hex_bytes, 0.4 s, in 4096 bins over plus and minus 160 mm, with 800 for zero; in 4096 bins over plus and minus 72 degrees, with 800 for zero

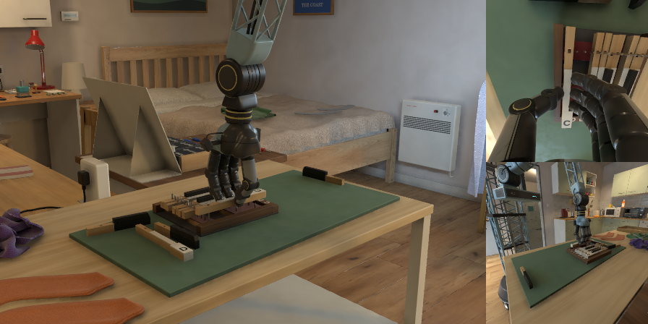R -22 396 1199, -6 100 7, -65 -9 76, 9, tips 0 -17 176, 30 14 178, 0 15 178, -30 14 179. Camera 473, 0 26 97, 100 0 0

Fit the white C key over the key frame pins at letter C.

7F67F9878800800800FFF800800800800800800800800800800800800
